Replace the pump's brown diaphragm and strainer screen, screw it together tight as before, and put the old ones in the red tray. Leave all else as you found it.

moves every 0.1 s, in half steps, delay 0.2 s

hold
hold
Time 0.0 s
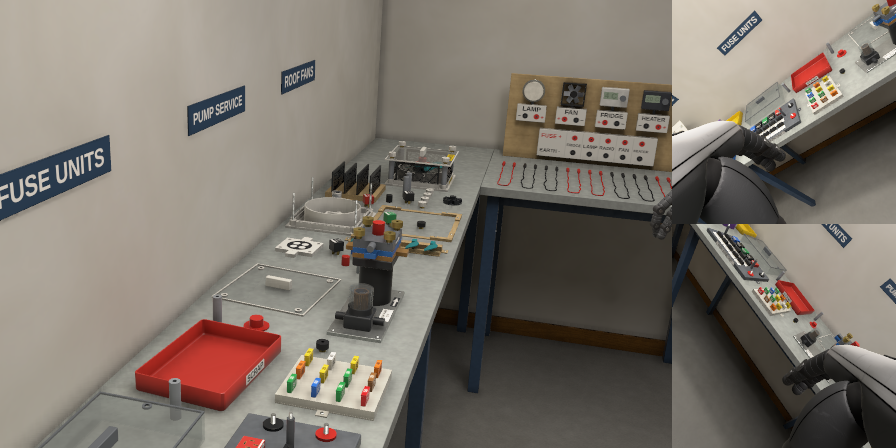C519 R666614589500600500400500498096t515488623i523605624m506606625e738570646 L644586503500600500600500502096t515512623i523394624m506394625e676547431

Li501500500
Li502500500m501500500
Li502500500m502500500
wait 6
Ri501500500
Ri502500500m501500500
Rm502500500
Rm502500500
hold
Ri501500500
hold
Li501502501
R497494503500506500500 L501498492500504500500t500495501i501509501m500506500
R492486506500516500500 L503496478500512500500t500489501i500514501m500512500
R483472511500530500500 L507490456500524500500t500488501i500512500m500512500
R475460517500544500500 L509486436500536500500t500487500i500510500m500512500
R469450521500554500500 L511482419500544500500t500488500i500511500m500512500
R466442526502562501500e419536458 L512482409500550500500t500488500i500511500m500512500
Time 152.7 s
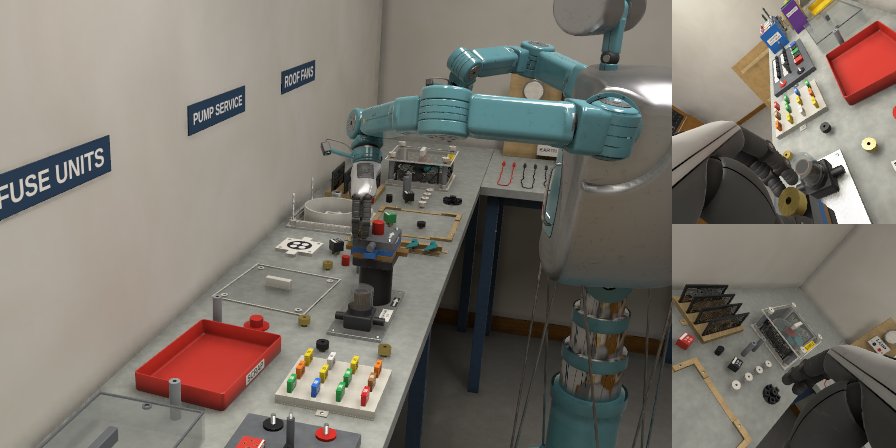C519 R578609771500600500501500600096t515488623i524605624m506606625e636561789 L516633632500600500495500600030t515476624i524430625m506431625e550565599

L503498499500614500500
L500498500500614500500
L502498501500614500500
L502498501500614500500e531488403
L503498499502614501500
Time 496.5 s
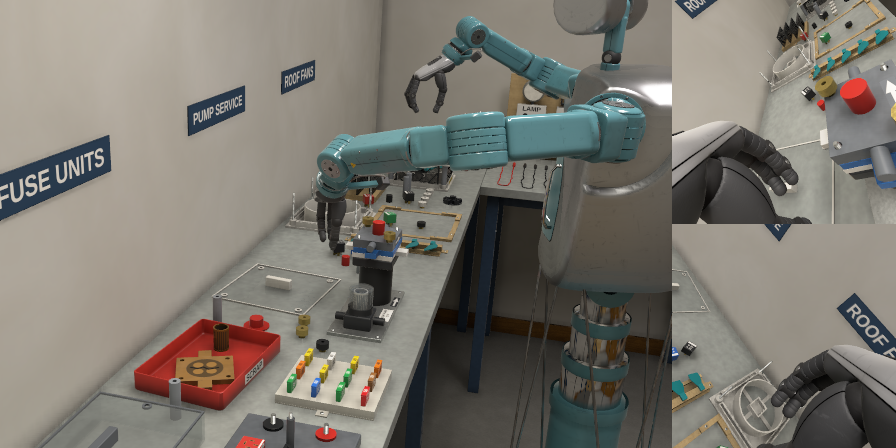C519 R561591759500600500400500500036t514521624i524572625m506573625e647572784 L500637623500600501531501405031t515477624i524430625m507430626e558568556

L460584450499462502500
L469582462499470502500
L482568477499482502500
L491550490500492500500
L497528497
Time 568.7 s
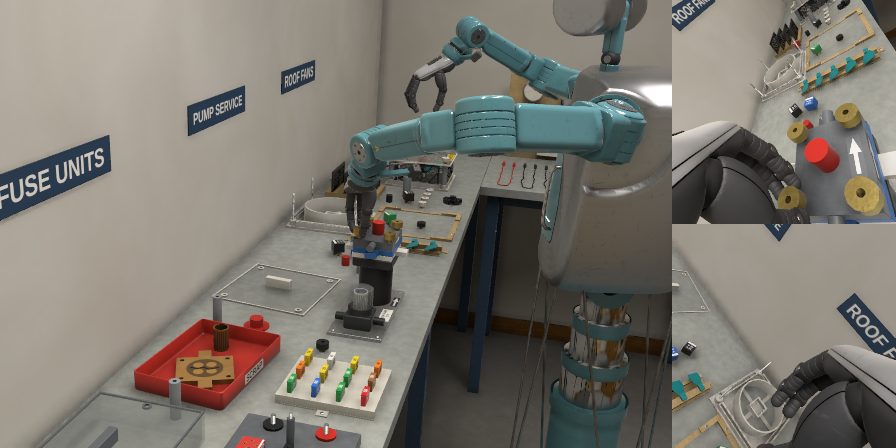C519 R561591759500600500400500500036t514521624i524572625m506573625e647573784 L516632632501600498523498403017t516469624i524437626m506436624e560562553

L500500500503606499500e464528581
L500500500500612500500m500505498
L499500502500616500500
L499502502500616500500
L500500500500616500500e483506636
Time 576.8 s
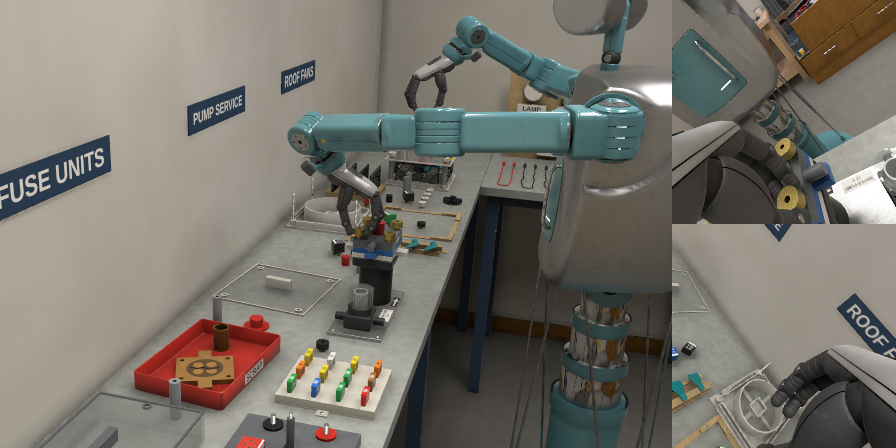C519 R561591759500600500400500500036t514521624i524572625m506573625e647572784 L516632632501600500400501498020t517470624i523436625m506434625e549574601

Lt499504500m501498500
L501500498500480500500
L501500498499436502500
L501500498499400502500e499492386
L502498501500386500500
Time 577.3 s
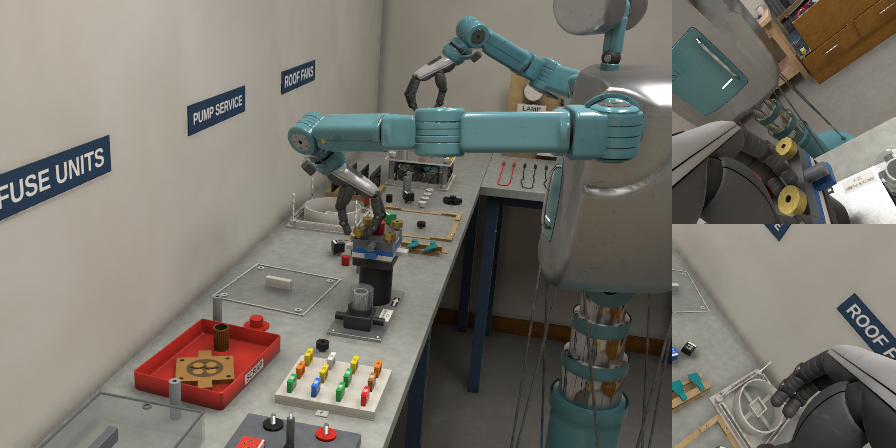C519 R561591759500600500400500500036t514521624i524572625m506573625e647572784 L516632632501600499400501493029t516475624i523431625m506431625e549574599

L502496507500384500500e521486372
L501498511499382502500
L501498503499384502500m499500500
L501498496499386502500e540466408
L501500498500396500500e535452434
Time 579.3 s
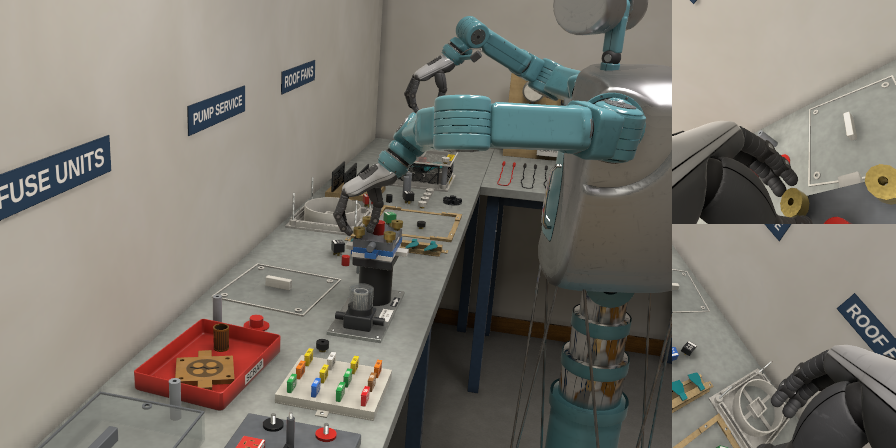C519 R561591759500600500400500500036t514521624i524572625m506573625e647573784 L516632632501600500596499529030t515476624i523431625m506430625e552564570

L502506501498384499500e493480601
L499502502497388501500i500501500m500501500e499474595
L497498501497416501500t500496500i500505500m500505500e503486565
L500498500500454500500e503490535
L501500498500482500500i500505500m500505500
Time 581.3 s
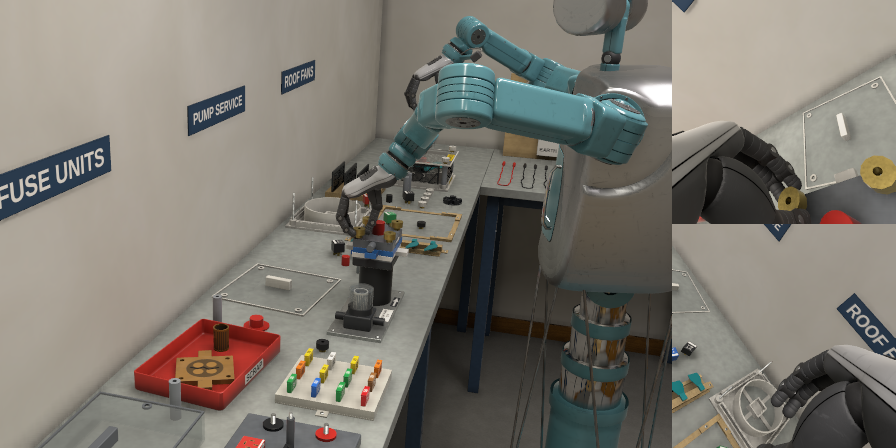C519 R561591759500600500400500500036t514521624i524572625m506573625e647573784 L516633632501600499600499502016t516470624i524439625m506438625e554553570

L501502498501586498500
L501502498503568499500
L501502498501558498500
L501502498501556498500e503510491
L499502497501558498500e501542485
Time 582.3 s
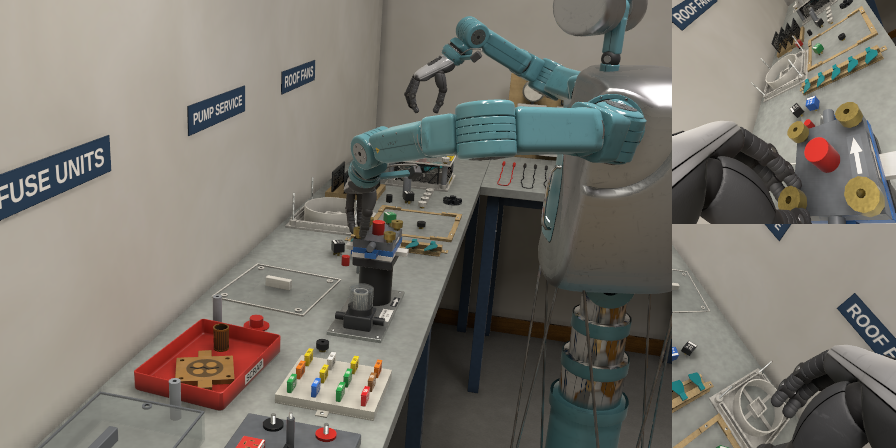C519 R561591759500600500400500500036t514521624i524572625m506573625e647573784 L516633632501600499524499403016t517469624i524438626m506438625e560563553

L499502497501604498500t499488497e465528579
L499502497500612500500
L498502499500616500500
L498502499499616497500e475510635
L498502499498616499500
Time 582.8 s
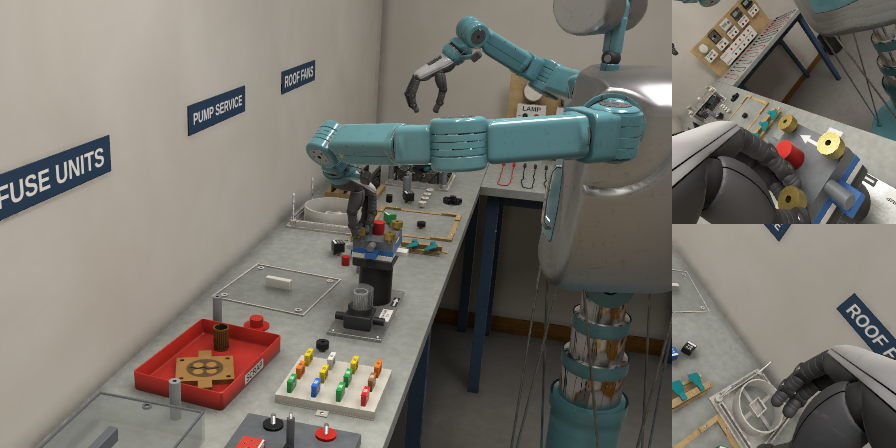C519 R561591759500600500400500500036t514521624i524572625m506573625e647573784 L516633632500600500438500421016t517469624i524438626m506438625e552572568

L498500499498608499500t499492498i499506498m500505498
L500502500498574499500t500498499i500502499m500501499
L500500500498538499500t500501500i500499500m500499500
L499500497497514501500t500501500i500498500
L499500497497504501500t500502500i500498500m500498500
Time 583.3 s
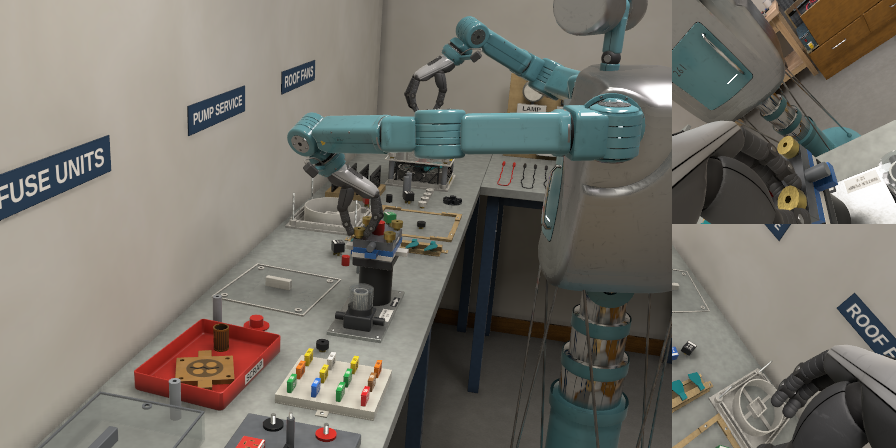C519 R561591759500600500400500500036t514521624i524572625m506573625e647573784 L516633632502600500400502494017t517470624i525437625m506437625e549575599

L500500500t500502500i500498500m500498500
Lt500505500i500494500m500495500
Lt499503500i499495500m500495500
Lt499503500i499497500m500497500
L500500500500472500500
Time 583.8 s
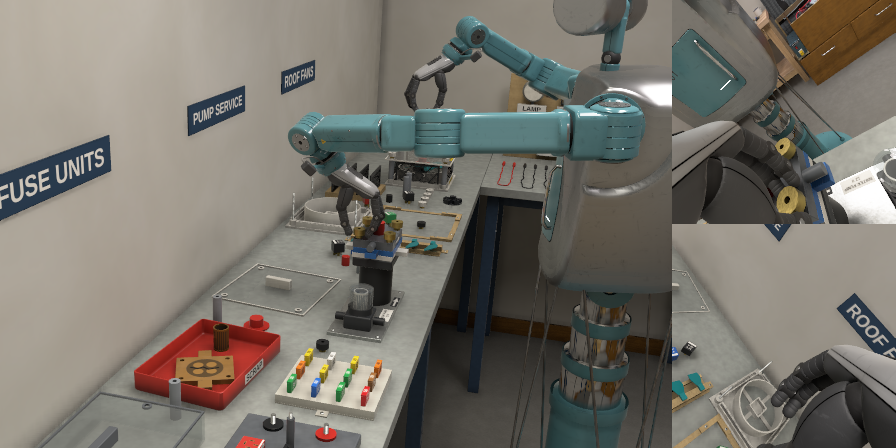C519 R561591759500600500400500500036t514521624i524572625m506573625e647573784 L516633632501600499400501498026t516474624i525432626m506432626e549575600

L500500500499426502500e495492422
L499498497499396502500
L503496503502384501500
L503498510502382501500e524488367
L502498507500382500500e533480378
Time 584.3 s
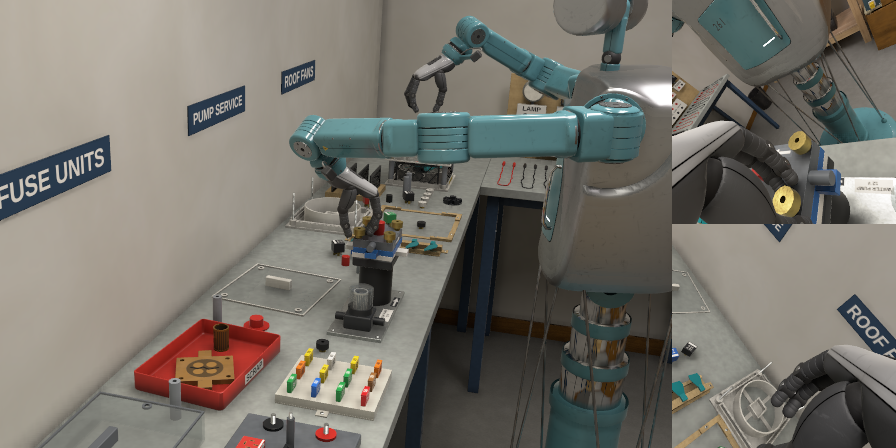C519 R561590758500600500400500500036t514521624i524572625m506573625e647573784 L516632630501600499415500447030t516476624i524430626m508431626e549573586

L500496500500384500500
L501498498499388502500e541466412
L502498501499400502500e533452440
L501498503502418501500
L501500503502432501500e513454486
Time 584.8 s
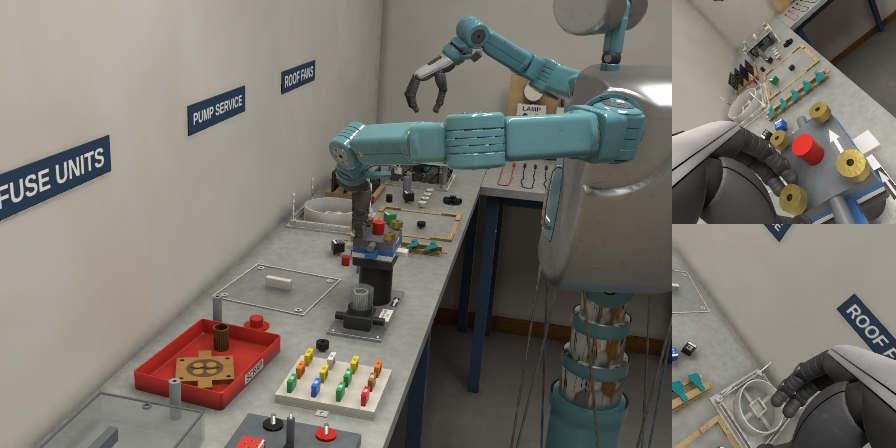C519 R561591759500600500400500500036t514521624i524572625m506573625e647573784 L516632631501600498502498400030t516476624i524430626m506430626e557568557

L502500501500438500500
Re500498500 L502500501500438500500e505478498
Re500500500 L502500501500436500500e503510492
L499500502500434500500e501528492
L497498501500430500500
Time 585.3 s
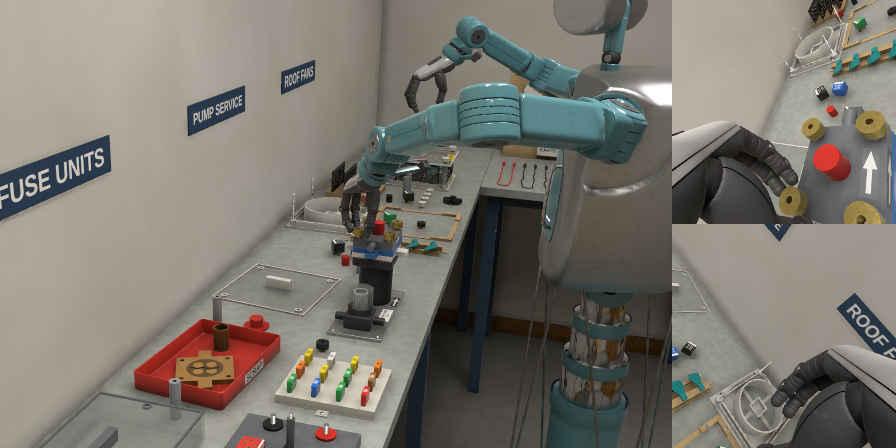C519 R561591759500600500400500500036t514521624i524572625m506573625e647572784 L517632632501600499559498419030t516476624i524430626m506430626e561557553

L497498501499416502500
L497500501499400502500
L497500503499390502500
L497500501499386502500e461502590
L497500501497384501500
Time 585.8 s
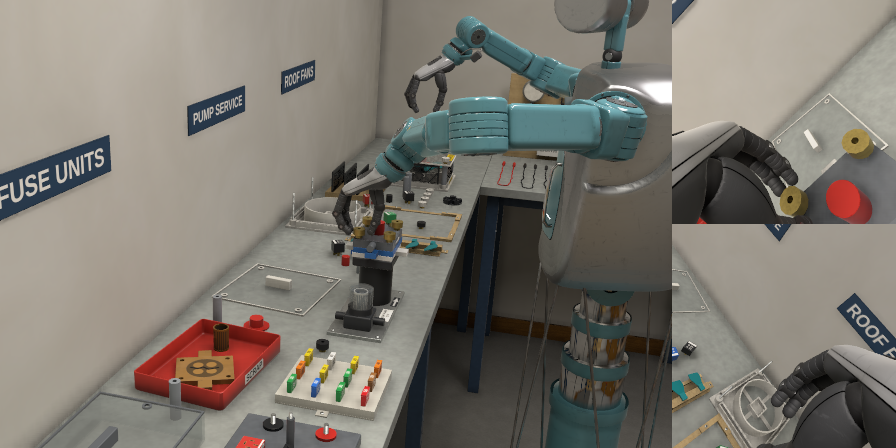C519 R561591759500600500400500500036t514521624i524572625m506573625e648572784 L516632632502600499598498482030t516476624i524430626m506430626e558563557

L497500501497384501500
L499502502497384501500e478514600
L503504499496384499500e487496601
L502502501496384499500e495476600
L499500502497392501500t500498501i500503500m500503500e501476589
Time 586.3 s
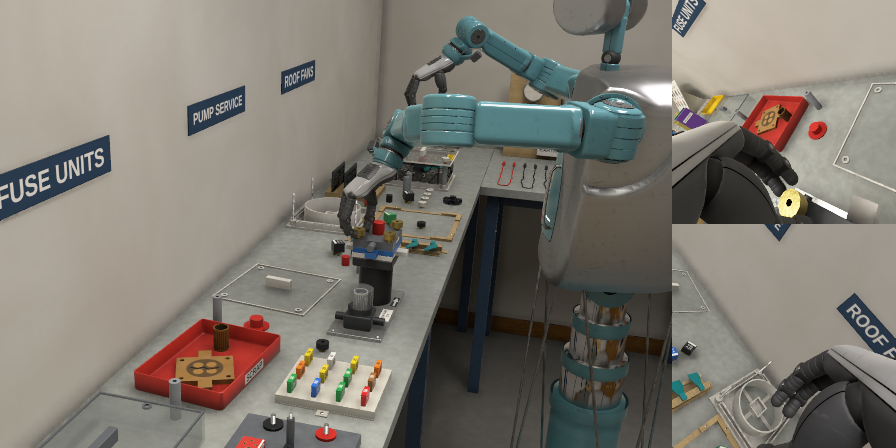C519 R561591759500600500400500500036t514521624i524572625m506573625e647572784 L516632632501600500565499576030t516476624i524430626m506430626e549565581

L497500501499424502500t500496501i500506500m500506500e503486558
L498500499499460502500t500495500i500506500
L501500498500486500500t499494500i500506500m500506500
Lt500497499i500501499m500501499
Lt500494498i500502499m500503498
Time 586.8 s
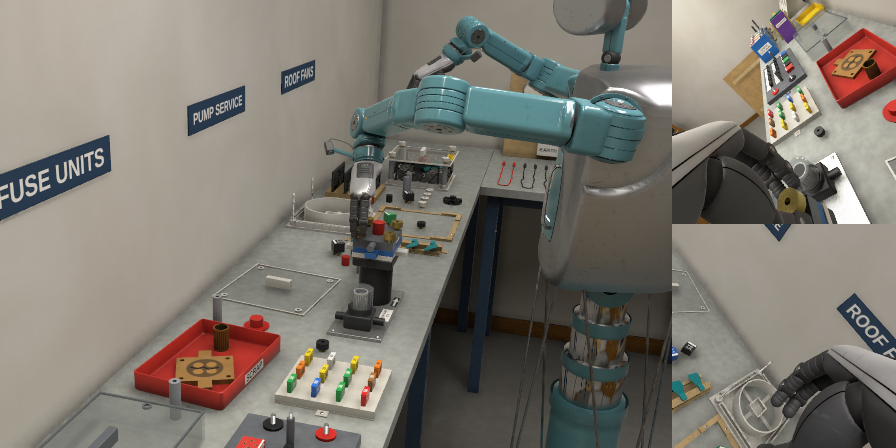C519 R561591759500600500400500500036t514521624i524572625m506573625e647572784 L516633632501600499502501600021t516472625i524436626m506435626e549562599

Lt501489496i499504498m500505497
Lt501489497
L500498500500524500500t500489497i499505499m500507498
L500498500500568500500e501474466
L500498500502602501500
L500498500503614499500t500488497e507460430
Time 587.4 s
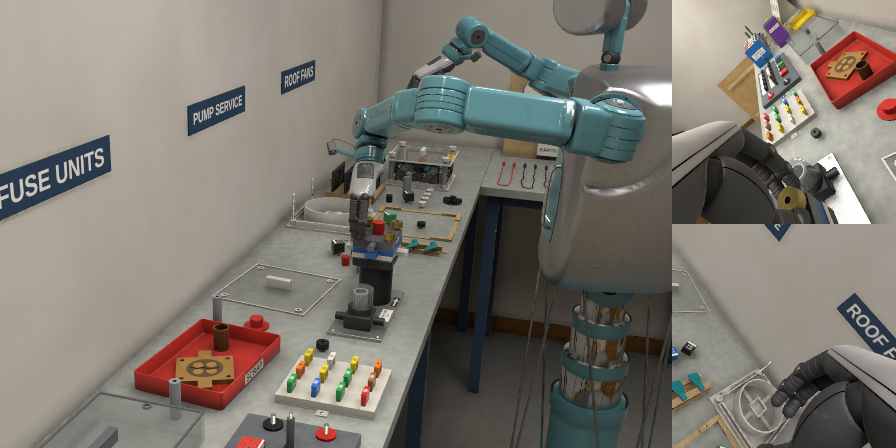C519 R561591759500600500400500500036t514521624i524572625m506573625e647572784 L516633632501600499514501599017t516469624i524438625m506436625e549562598

L501500498501616498500i499505498m500507497
L501500498501614498500
L501500498503614499500t500487496e522482404
L503500499503614499500
L503500499503614499500e531518392
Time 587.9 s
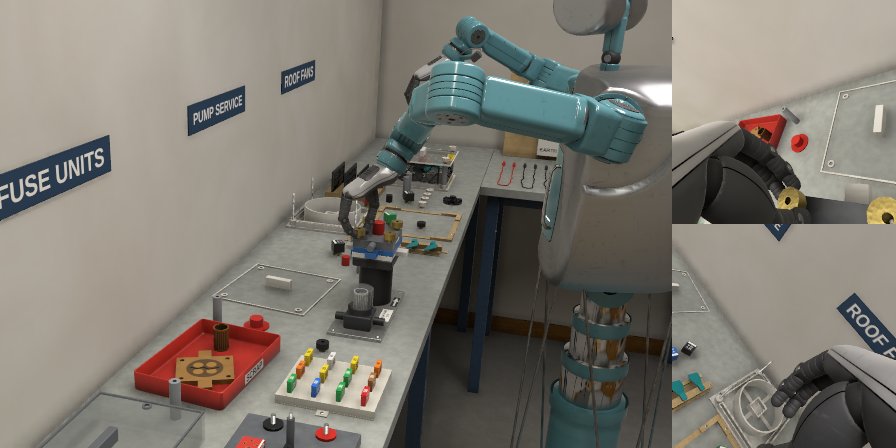C519 R561591759500600500400500500036t514521624i524572625m506573625e647572784 L516633632501600499592499538016t517469624i523439625m507437625e551554580

L501500498503614499500
L499500497503602499500
Re502500501 L499500497503582499500t498489497e520490467
L501500498501566498500
L499500497501558498500
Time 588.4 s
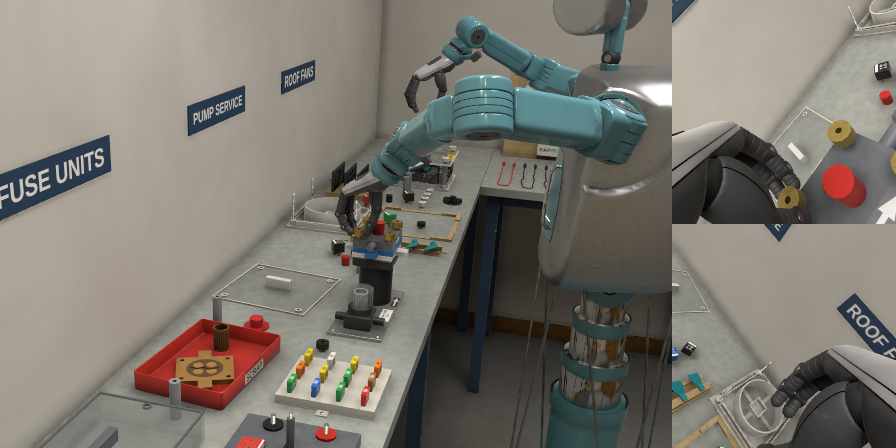C519 R561591759500600500400500500036t514521624i524572625m506573625e647572784 L516633632501600499583498444016t517468624i523438625m507436625e559555557

L499500497501556498500e502520488
L496500499503556499500e500552483
L497500497503558499500
L497500497500560500500t498490497i500504499m499506498
L499500497500570500500t498488497i500505499m499507498
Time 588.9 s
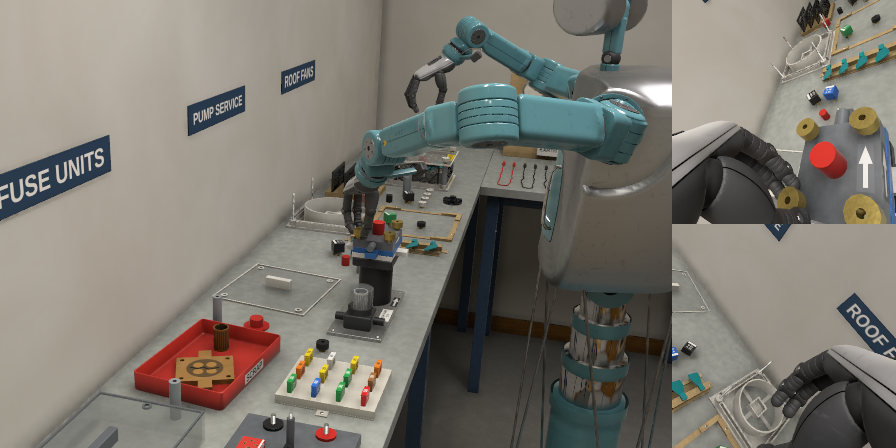C519 R561591759500600500400500500036t514521624i524572625m506573625e647573784 L516633632502600499543499410016t516469624i523438625m507436625e560558553

L499500497500586500500t498488496
L496500499502598501500m500507497
L496500499500608500500
L497500501500614500500e461520609
L497500501501616498500
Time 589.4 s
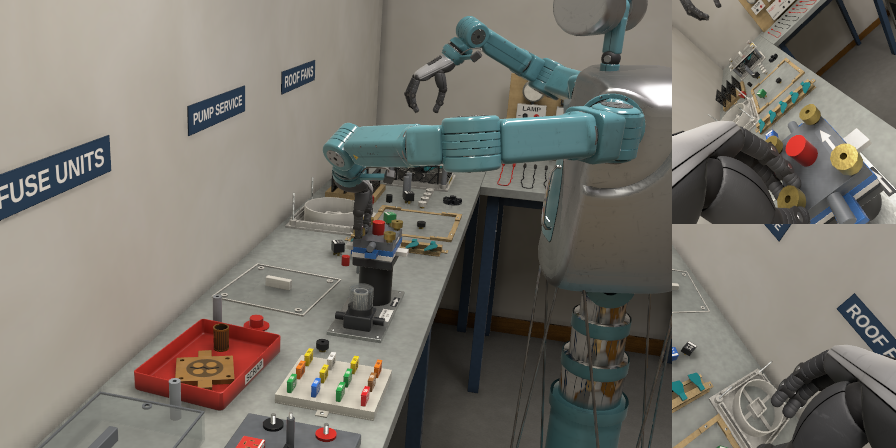C519 R561591759500600500400500500036t514521624i524572625m506573625e647573784 L516633632501600500471500404016t516468624i524438625m506436625e556570559

L497500501500616500500
L497500501500616500500
L499500502498602499500t499494498i499503499m500504498
L502500501496566501500t500499500i500501500m501500500e504494575
L500498500497534503500t500501500i500499500m500499500
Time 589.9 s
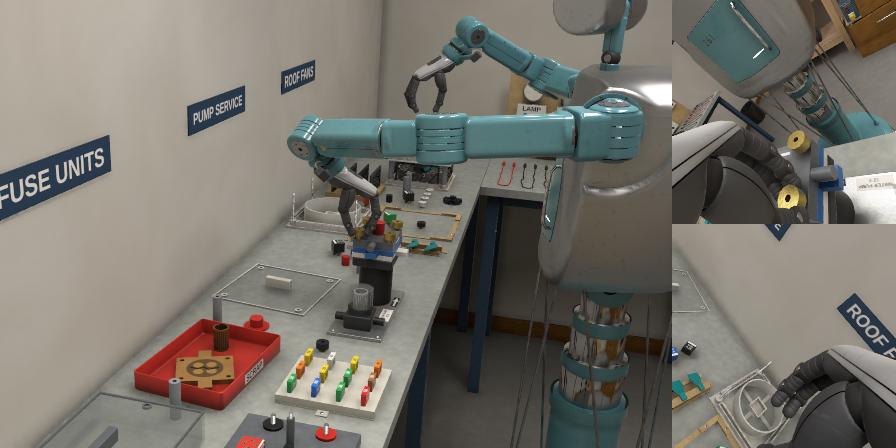C519 R561591759500600500400500500036t514521624i524572625m506573625e647572784 L516633632502600501403502476015t516468624i525437625m505437625e549575590

Lt499501500i500498500m500497500
Lt499501500i500498500m500497500
L500500500t499502500i500497500m500497500
Lt500503500i500496500m500497500
hold
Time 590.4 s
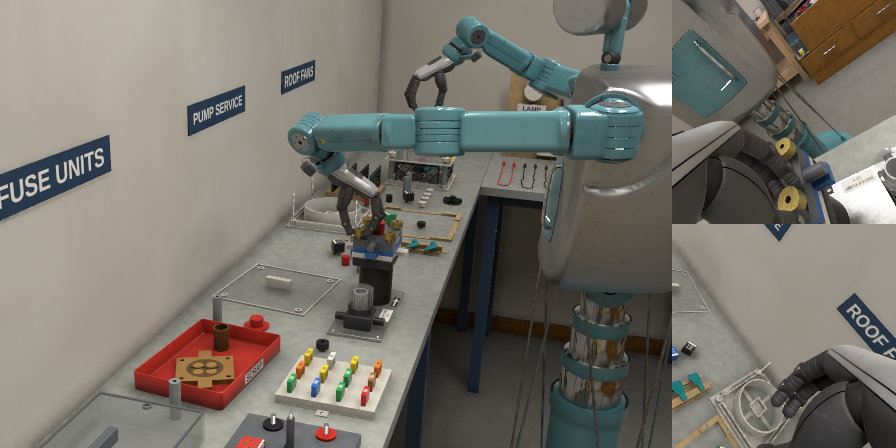C519 R561591759500600500400500500036t514521624i524572625m506573625e647572784 L516633632501600500400501498021t516471624i525436625m506433625e549574601

L500500500498498499500t500503500
L500500500498462499500t499502500i500499500
L501500498499418502500t499502500i499499500
L499498497501392503500e502492372
L501498504499384502500
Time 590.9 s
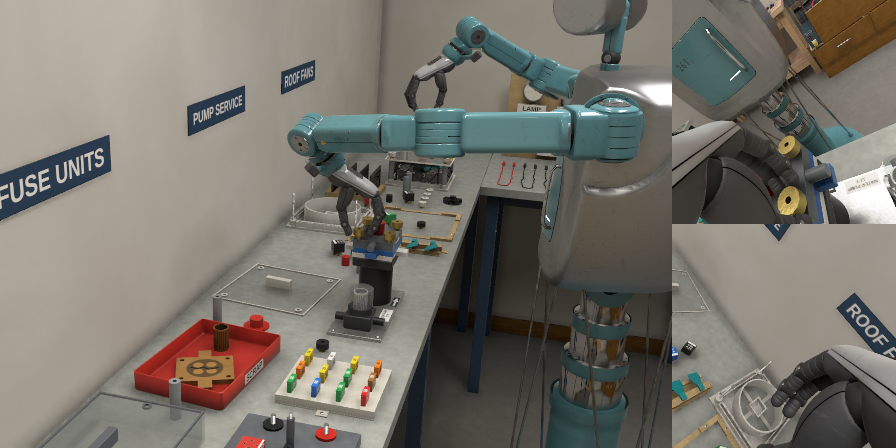C519 R561591759500600500400500500036t514521624i524572625m506573625e647572784 L516633632501600498402501480027t516474624i524432625m507432625e549574598

L501498511499382502500e528486370
L501500509500382500500e538480378
L503498499500384500500e540470395
L501498496499386502500
L502498501501402503500m501500500e533456441
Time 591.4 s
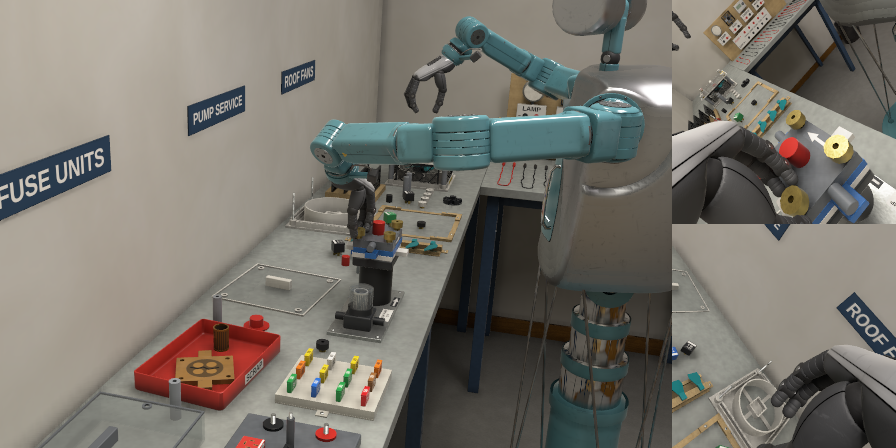C519 R561591759500600500400500500036t514521624i524572625m506573625e647572784 L516632632501600498467499406029t515475624i524431625m506431625e553571566

L501498504502422501500
L501498503502434501500
L502500501500438500500
Re500498500 L502500501500438500500e505482498
L501500503500436500500e502514494
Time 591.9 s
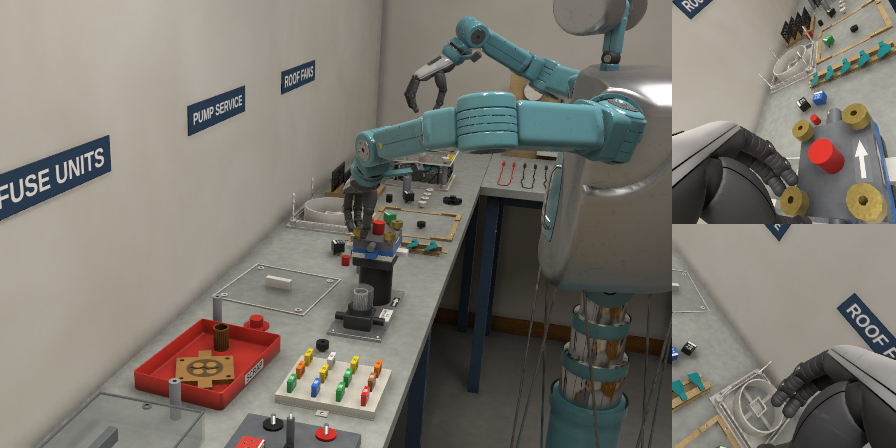C519 R561591759500600500400500500036t514521624i524572625m506573625e647572784 L516632632501600499542498409029t515475624i524431625m507431625e560560553

L500500500500434500500e497532497
L496498499500426500500
L496498501499412502500
L497498503499400502500
L499500504499390502500
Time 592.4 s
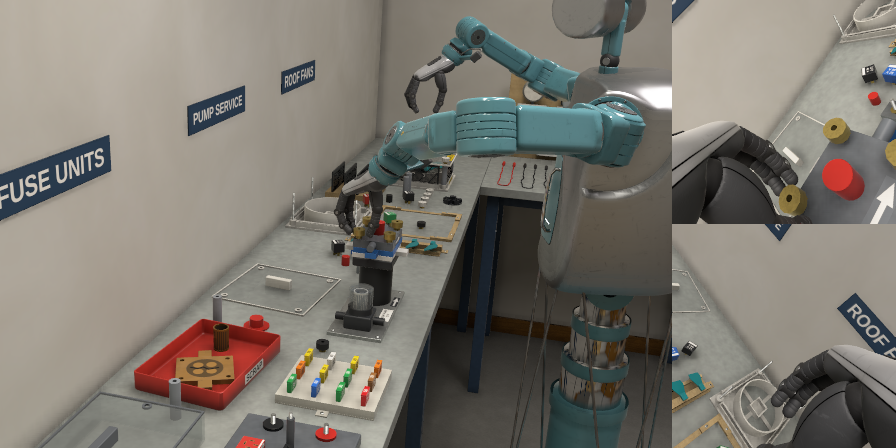C519 R561591759500600500400500500036t514521624i524572625m506573625e647573784 L516632632502600499587498450029t515475624i524431625m507431625e560562553

L499502502499386502500e463504591
L499502502497384501500
L499502502497384501500e473512605
L500506500498384499500
L500506500498384499500e488500595
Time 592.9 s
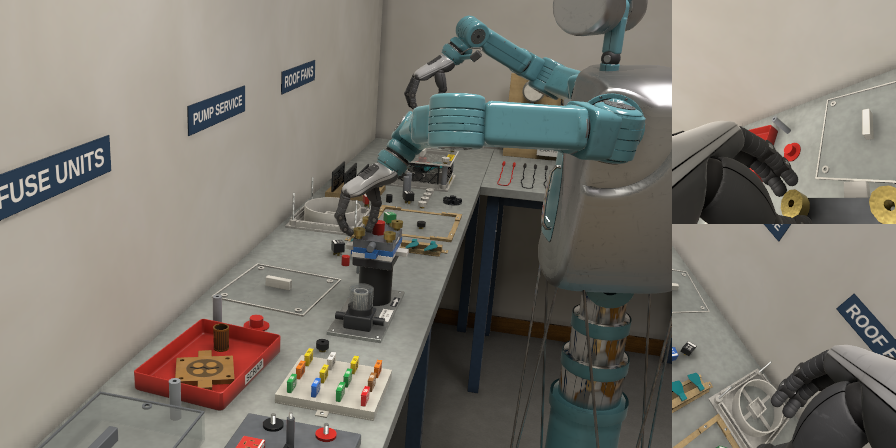C519 R561591759500600500400500500036t514521624i524572625m506573625e647572784 L516632632501600500589499546029t515475624i524431625m507431625e551564572

L502504501498384499500e496476598
L499498502497396501500t500497500i500503500m500504500e502470585
L499498502497432501500t500496500i500504500m500505500
L498500499499466502500t500496500i500504500m500505500e501496528
L501502498500488500500t500496500i500505500m500505500
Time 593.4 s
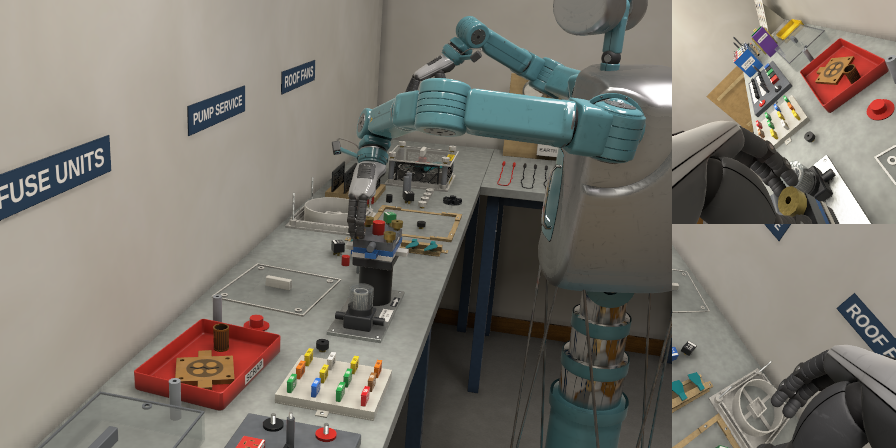C519 R561591759500600500400500500036t514521624i524572625m506573625e647572784 L516633632501600499510501599026t515474624i524433625m507433625e549562596

L500500500t500497500i500504500m500499500
Lt500499500i500501500m500501500
Lt501487496i499505498m499507497
L500500500500502500500t502480493i499509497m499512495
L500500500500534500500
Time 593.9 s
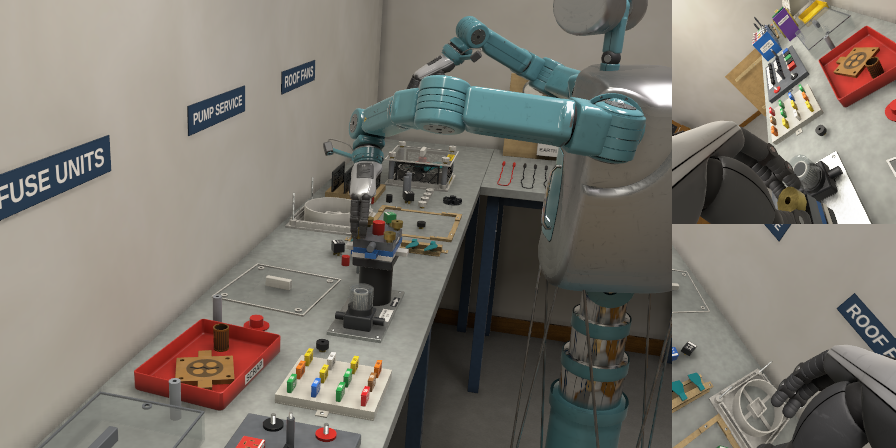C519 R561591759500600500400500500036t514521624i524572625m506573625e647572784 L516633632501600499501501600019t516470624i524437625m507435626e549562600

L500500500500578500500t501481493i499509497m499512495
L501500498503604499500t500481493e504462440
L501500498503612499500t501478492i498510496m500513495
L501500498501612498500t501474490i498512496m500514494
L501500498501612498500t501472489e515476412
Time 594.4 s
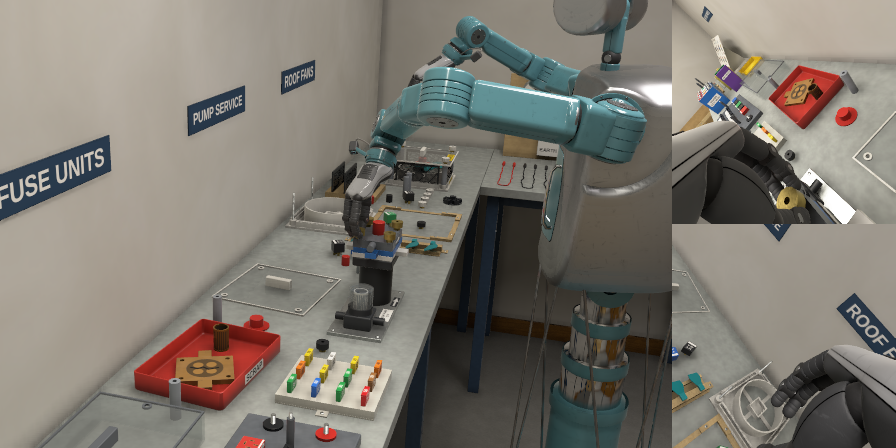C519 R561591759500600500400500500036t514521624i524572625m506573625e647572784 L516633633501600499555500584015t517468624i524439625m506438625e549558592

L501500498503612499500m499514494
L503500499503614499500t501472488
L501500496503614499500t501473489e532518395
L499500496503612499500t500475490i498511496
L499500496503598499500t500476491m500513494
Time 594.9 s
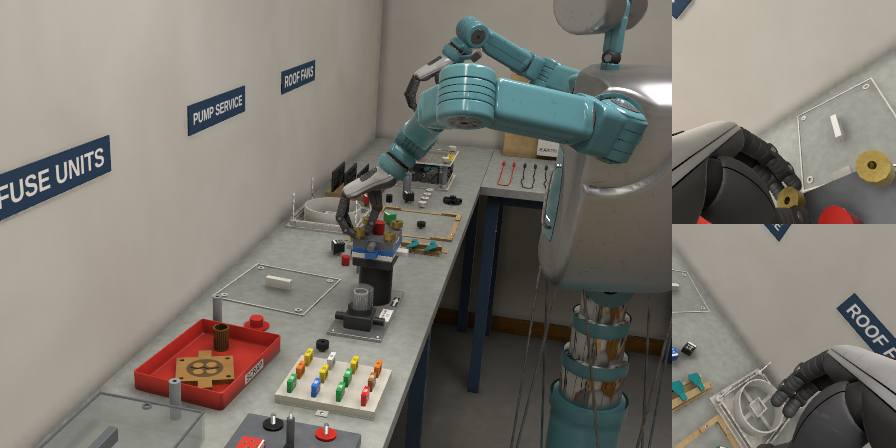C519 R561591759500600500400500500036t514521624i524572625m506573625e647572784 L516633633501600499600499496014t517468624i524439625m506437625e554553569

L499500496502578501500t499478491i498510496e519492470
L499502497501566498500t499479492i498509497m499512495
L499500497501562498500t499480492m499512495
L497500497501558498500t500479492e501520490
L497500497502556501500t500478491i498510496m500513494e500552483
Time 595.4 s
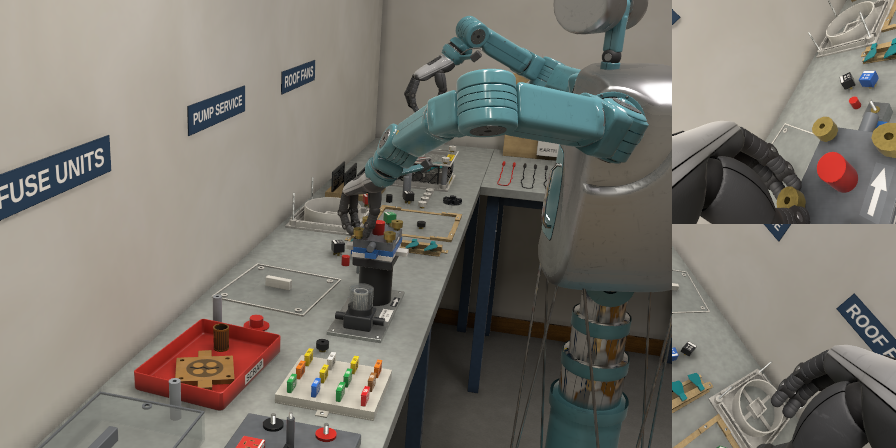C519 R561591759500600500400500500036t514521624i524572625m506573625e648572784 L517633632501600499568498427015t516468624i524439625m506437625e560553556

L497500497502556501500e500562483
L497500497501552498500t500476491i498511496m499514494e496560494
L496500499501538498500t500474490
L496500499501524498500t500473489i498512496m499515494
L498500499500518500500
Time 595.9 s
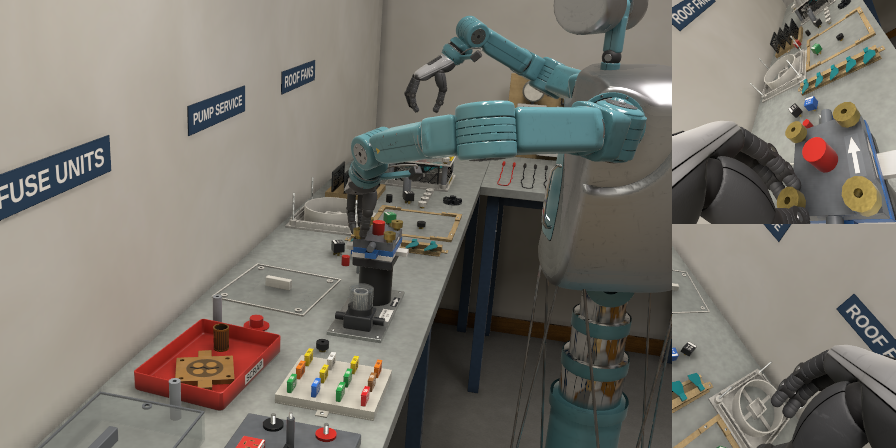C519 R561591759500600500400500500036t514521624i524572625m506573625e648572784 L517633632501600499526499403015t516468624i524439625m506437625e560563553

L498500499500516500500
L496500499500516500500
L496500499500518500500t499478492i498510497m499513495
L496500499500528500500t499477491m499513494
L496500499500536500500i498510496
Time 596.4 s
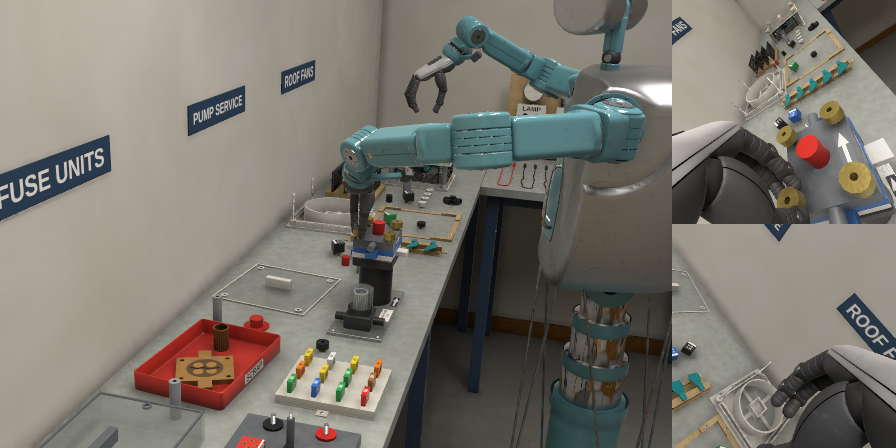C519 R561591759500600500400500500036t514521624i524572625m506573625e647572784 L517633632501600500509500400015t516468624i524439625m507437625e559568554

L496500499500532500500t499478492
L498500499498522499500t499479492i498509496
L498500499498516499500t499478492i498510497
L496500499500516500500t499476490i498511496m500514494
L496500499500516500500t499474489i498512495m500515493
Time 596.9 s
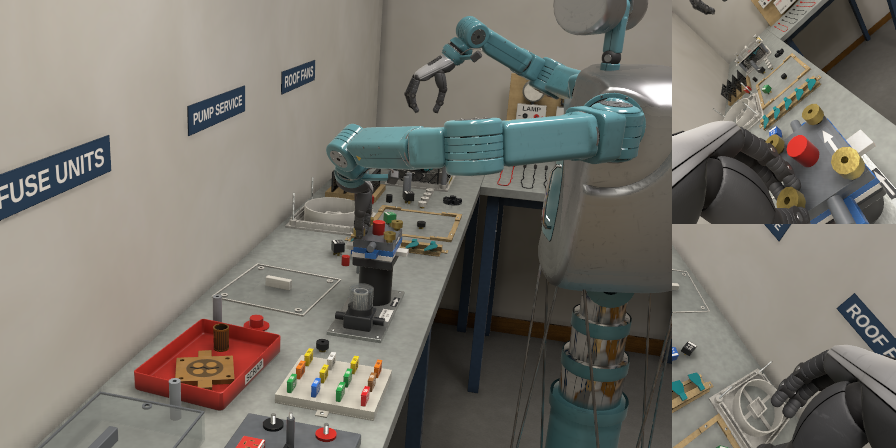C519 R561591759500600500400500500036t514521624i524572625m506573625e647572784 L517633632501600499484500401015t516468624i523439625m506437625e557571558

L498500499500516500500
L498500499500516500500i498512496
L498500499500514500500t499473489e490496518
L496500499498514499500m498515493
L496500499498516499500
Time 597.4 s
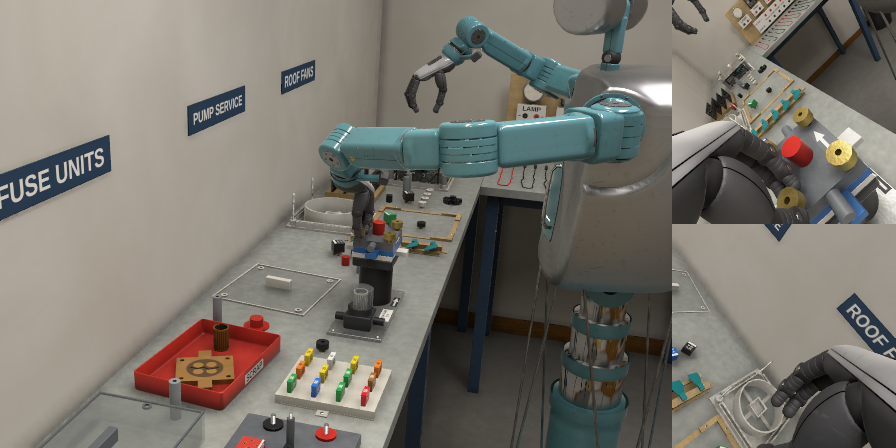C519 R561591759500600500400500500036t514521624i524572625m506573625e647572784 L516633632501600500469500405015t516468624i523439625m508437625e555572561

L497500501500516500500t500475490i498511496
L497500501500516500500
L496500501500514500500t499476491m499514494
L496500501500514500500
L497500501500516500500t499477491
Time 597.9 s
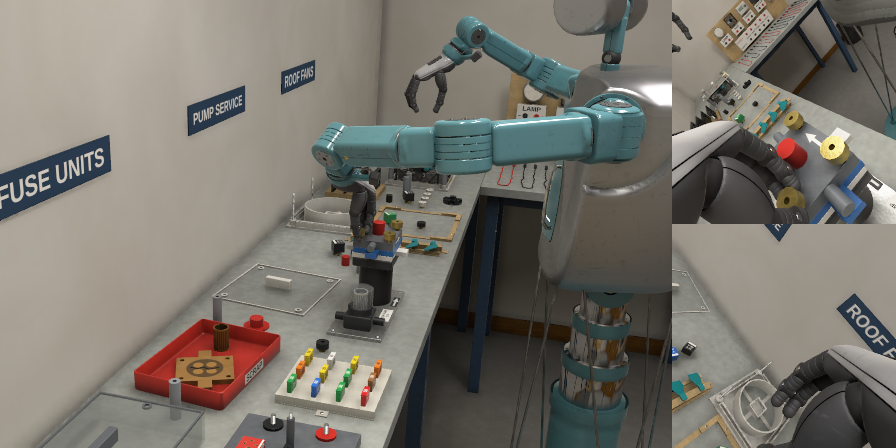C519 R561591759500600500400500500036t514521624i524572625m506573625e647572784 L516633632501600500456500410015t516468624i523439625m506437625e554572565

L496500501498516499500
L497500501498516499500
L497500501500518500500t499476490i499511496
L496500501500528500500
L497500501500538500500t499475490i499512496m500515494
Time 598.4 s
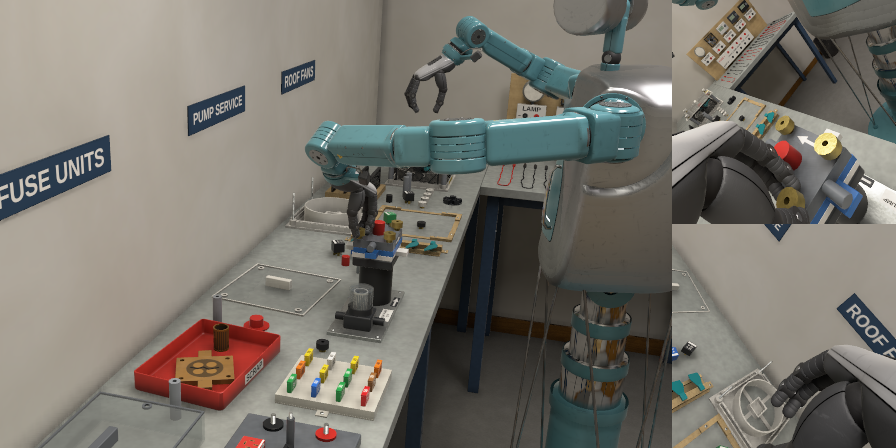C519 R562591759500600500400500500036t514521624i524572625m506573625e647572784 L516633632501600499444500417015t516468624i523439625m505437625e552573569

L497500501500532500500
L497500501500522500500
L497500501498518499500t498476490i498511496
L497500501498516499500t498478491i498510496m500514493
L497500501499516502500t498479492i498509497m500513494
